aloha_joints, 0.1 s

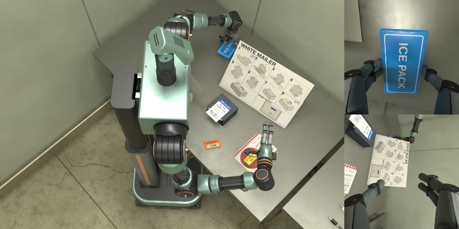R joints 5 8 108 78 -88 -66, 461 -50 1138, 12 94 -31, 4 30 95, 72, tips 0 -46 146, 12 44 147, -12 44 147. L joints -3 45 61 51 -67 -54, 350 593 831, 1 0 -100, -85 53 -1, 79, tips 0 50 145, 12 -47 147, -12 -46 146. Torso joints 882. Base. Camera 146 -638 2672, -5 40 -92, 100 5 -4
[-0.047, 0.792, 1.067, 0.885, -1.168, -0.946, 0.63, 0.000, 0.050, 0.145, 0.012, -0.047, 0.147, -0.012, -0.046, 0.146, 0.086, 0.139, 1.878, 1.370, -1.534, -1.146, 0.57, 0.000, -0.046, 0.146, 0.012, 0.044, 0.147, -0.012, 0.044, 0.147, 0.882, 0.000, 0.000, 0.000]

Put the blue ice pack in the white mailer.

[-0.097, 0.878, 1.208, 0.955, -1.245, -0.793, 0.51, 0.000, 0.028, 0.144, 0.012, -0.029, 0.146, -0.012, -0.029, 0.145, 0.086, 0.141, 1.877, 1.371, -1.533, -1.146, 0.57, 0.000, -0.046, 0.146, 0.012, 0.044, 0.146, -0.012, 0.044, 0.146, 0.882, 0.000, 0.000, 0.000]
